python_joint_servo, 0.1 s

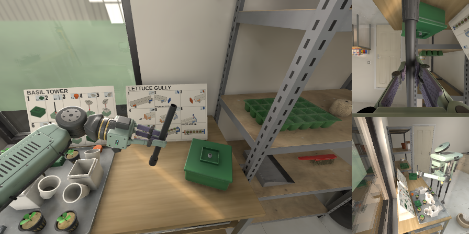R joints -79 93 79 119 15 69 -107, 558 -82 1042, -25 -91 -32, 96 -27 -1, 18. Torso joints 618. Base. Head -18 36. Camera 239 -27 1363, 77 -25 -59, -31 -95 0
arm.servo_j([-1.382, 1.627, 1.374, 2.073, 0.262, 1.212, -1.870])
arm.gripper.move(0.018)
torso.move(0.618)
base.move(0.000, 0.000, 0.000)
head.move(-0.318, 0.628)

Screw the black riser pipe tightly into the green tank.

arm.servo_j([-1.283, 1.564, 1.403, 2.131, 0.240, 1.042, -1.870])
arm.gripper.move(0.010)
